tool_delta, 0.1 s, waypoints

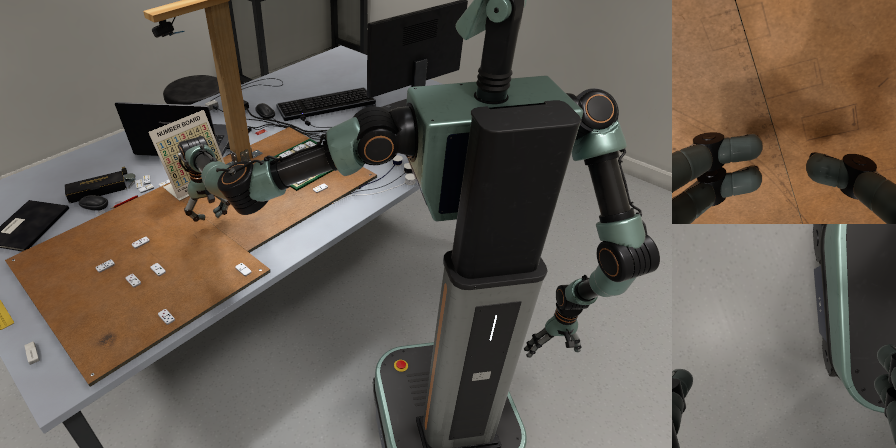R 618 1346 995, 0 100 0, -100 0 -4, 126, tips 0 -75 146, 12 74 147, -12 74 147. L -409 1005 1247, 0 100 0, -89 0 -45, 27, tips 0 23 129, 12 -21 131, -12 -21 131. Base. Camera 1793, -2 64 77, 100 3 0

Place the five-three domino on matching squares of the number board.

R501499501500500500500 L500499499500500501501t500500500i500500500m500500500 B446512562
